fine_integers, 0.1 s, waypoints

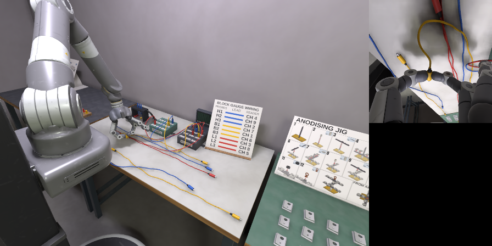R 428 233 67, 0 -28 -96, 95 -30 9, 6, tips 0 -18 158, 30 116 164, 0 11 160, -30 116 163. Camera -100 -551 667, 70 52 -49, 61 -79 4
42835,23342,6681,23493,17051,-2363,579,0,-1763,15767,3034,11591,16431,0,1146,15994,-3034,11581,16315

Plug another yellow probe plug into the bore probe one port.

42822,23332,5298,23476,17026,-2323,0,0,-1466,15680,3034,11581,16439,0,634,15755,-3034,11596,16373
